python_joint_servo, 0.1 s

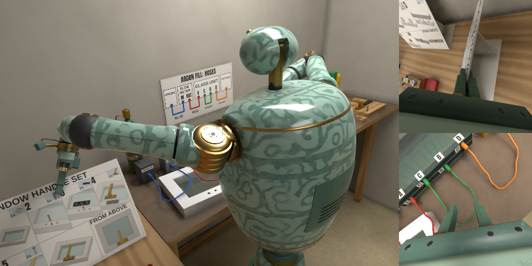R joints 117 52 -130 137 -153 94 -88, 407 -273 171, 43 -25 -87, -50 -86 0, 38. L joints 119 53 -138 68 -138 127 -136, 430 583 237, -44 49 -75, 87 1 -50, 3. Torso joints 401. Base. Camera -460 595 749, 76 -49 -43, -58 -81 -9
right.servo_j([2.043, 0.910, -2.270, 2.385, -2.667, 1.634, -1.529])
right.gripper.move(0.038)
left.servo_j([2.072, 0.921, -2.402, 1.192, -2.409, 2.224, -2.377])
left.gripper.move(0.003)
torso.move(0.401)
base.move(0.000, 0.000, 0.000)

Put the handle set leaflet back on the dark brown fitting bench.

left.servo_j([2.089, 0.922, -2.410, 1.197, -2.411, 2.233, -2.386])
left.gripper.move(0.000)
